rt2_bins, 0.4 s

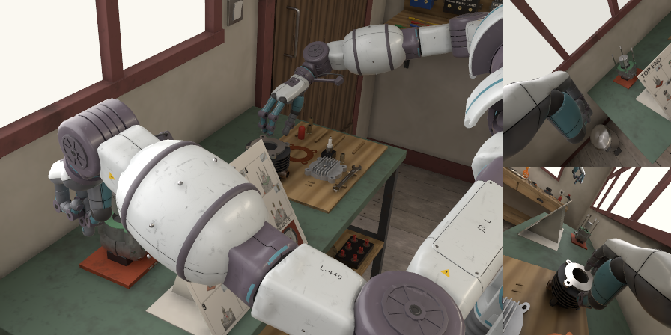R 620 -470 139, 16 31 -94, 45 83 34, 56, tips 21 20 153, 30 96 154, 6 97 155. L 678 473 406, 0 0 -100, -87 50 0, 0, tips 30 -55 100, 26 -60 154, 8 -55 93. Base. Camera 178 1207 1038, 25 -82 -51, -95 -31 3

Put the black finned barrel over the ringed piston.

0 129 128 122 127 127 150 134 128 128 128 128 128 128 128 128 128 128 128 128 128 128 128 255 128 128 128 128 128 128 128 128 128 128 128 128
